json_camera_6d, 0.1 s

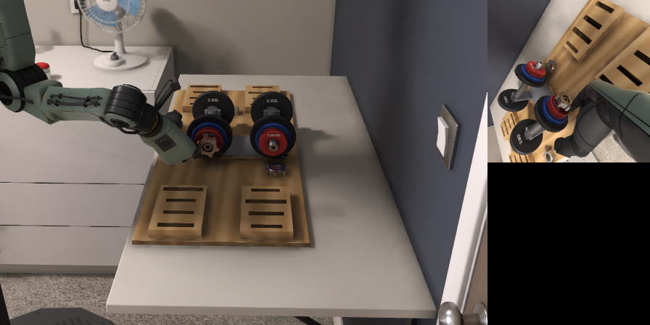R -137 -71 1411, 9 -23 97, 50 85 16, 44, tips 20 13 148, 18 101 150, 8 53 90, -13 48 80. Base. Camera 738, 1 -88 -48
{"arm": {"position": [-0.137, -0.071, 1.411], "rotation": [0.860, -0.473, -0.193, 0.503, 0.849, 0.159], "gripper": 0.044, "thumb": [0.020, 0.013, 0.148], "index": [0.018, 0.101, 0.150], "middle": [0.008, 0.053, 0.090], "ring": [-0.013, 0.048, 0.080]}, "base": [0.000, 0.000, 0.000]}

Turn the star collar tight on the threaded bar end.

{"arm": {"position": [-0.126, -0.089, 1.402], "rotation": [0.856, -0.480, -0.193, 0.510, 0.844, 0.163], "gripper": 0.042, "thumb": [0.020, 0.013, 0.148], "index": [0.020, 0.096, 0.150], "middle": [0.008, 0.053, 0.090], "ring": [-0.013, 0.048, 0.079]}, "base": [0.000, 0.000, 0.000]}
